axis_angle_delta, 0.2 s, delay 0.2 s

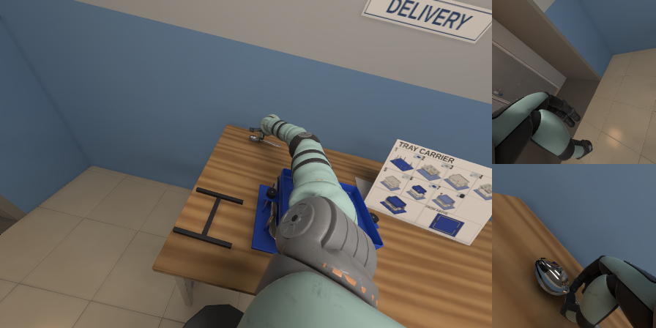R 455 -815 15, 6 -11 -99, 45 -89 12, 0, tips 15 30 90, 16 43 91, 6 37 56. L 456 431 222, 0 0 -100, -100 -4 0, 32, tips 12 -17 105, 18 -62 105, 4 -62 106. Base. Head -56 35. Camera 157 -74 514, 32 -68 -66, -81 -56 18

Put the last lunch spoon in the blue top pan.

right position: -0.1 0.2 3.4; gripper: 0.0; thumb: 0.1 1.3 -0.6; index: 0.2 -0.9 -0.6; middle: 0.0 0.1 -0.3
left position: 0.0 0.0 0.0; gripper: 3.2; thumb: 0.0 0.1 0.0; index: 0.0 0.0 0.0; middle: 0.0 0.0 0.0
base: 0.0 0.0 0.0
